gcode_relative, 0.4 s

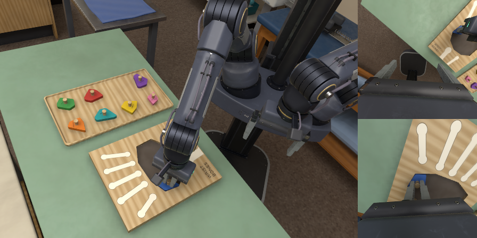R 557 -249 42, 0 0 -100, -13 -99 0, 13. L 445 -37 240, 0 0 -100, 0 -100 0, 110. Base. Camera 946 -199 787, -64 -11 -76, -35 93 16

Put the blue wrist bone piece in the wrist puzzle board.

T1 G91 G1 X0.0 Y-0.3 Z-0.1 A0.0 B0.0 C0.2 S26.4
